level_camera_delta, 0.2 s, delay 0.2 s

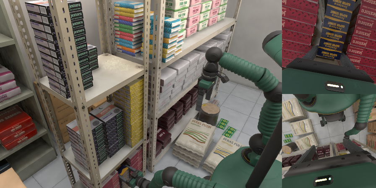R 323 589 808, 0 100 0, -62 0 -78, 110. L -126 1201 834, -77 18 61, -62 0 -78, 79. Base. Camera 1476, 0 55 83, 100 0 0

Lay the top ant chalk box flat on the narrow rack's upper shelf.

R500500500 L500500500500500500496
